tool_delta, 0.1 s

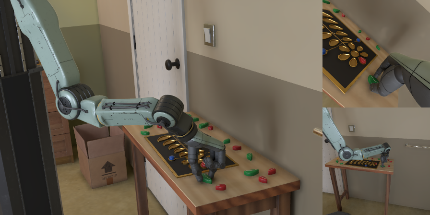R 98 555 1116, 0 100 0, 89 0 45, 9, tips 20 35 149, 21 75 151, 8 53 90, -13 49 80. Base. Camera 575, -2 29 96, 100 7 0

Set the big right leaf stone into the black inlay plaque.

R500499502500500500497t500503498i500495498m500500499r500500499 B500500500
